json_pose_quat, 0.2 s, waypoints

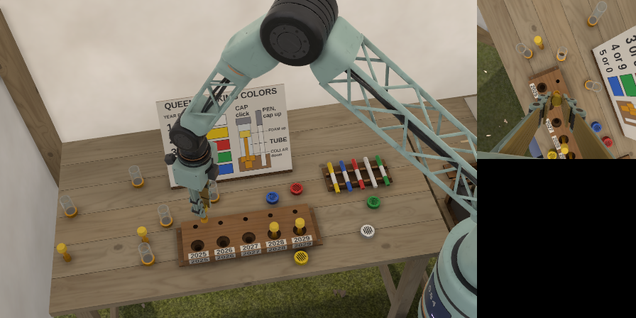R 710 -391 171, 2 -1 -100, -50 -87 0, 27. Base. Camera 656 580 1540, -4 -64 -77, -99 14 -6
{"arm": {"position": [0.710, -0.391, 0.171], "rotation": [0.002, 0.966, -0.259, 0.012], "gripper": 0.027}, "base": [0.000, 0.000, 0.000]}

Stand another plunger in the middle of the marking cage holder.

{"arm": {"position": [0.656, -0.370, 0.165], "rotation": [0.000, 0.970, -0.242, 0.000], "gripper": 0.020}}
